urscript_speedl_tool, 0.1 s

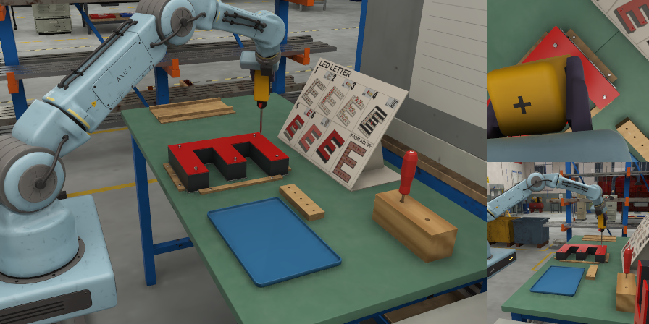R 80 365 1354, 11 81 58, 98 1 -20, 41. Base. Camera 622, 0 42 91, 100 -1 0

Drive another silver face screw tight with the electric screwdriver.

speedl(in_tool([0.059, -0.086, 0.077, -0.28, -0.02, 0.40]), a=5)
rq_move(142)
set_base([0.000, 0.000, 0.00])
